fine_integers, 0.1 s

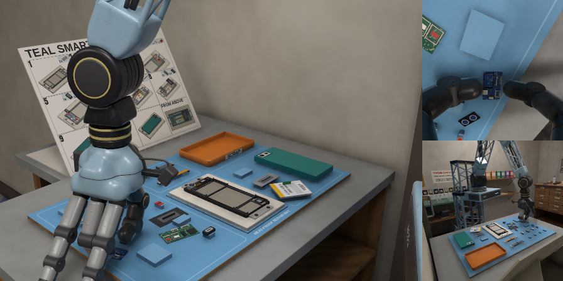R 581 -98 883, 0 4 -100, 3 100 4, 23, tips 0 -24 158, 30 121 160, 0 22 160, -30 125 157. Camera 226 430 1308, 32 -87 -37, -94 -35 0
58065,-9814,88330,421,31380,681,2329,0,-2420,15800,3034,12134,15999,0,2239,16018,-3034,12473,15693

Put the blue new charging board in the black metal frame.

58077,-9815,88123,416,31372,671,2364,0,-2446,15812,3034,12544,15601,0,2225,16007,-3034,12517,15666
